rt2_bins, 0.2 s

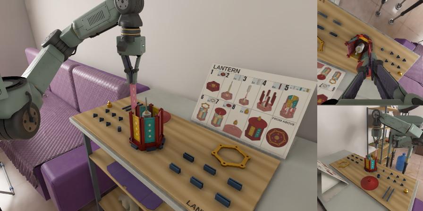R 586 -107 270, 0 2 -100, -42 91 2, 2. Base. Camera 147 -607 480, 69 59 -43, 65 -76 0

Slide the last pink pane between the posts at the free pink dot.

0 128 128 118 128 130 128 255 128 128 128
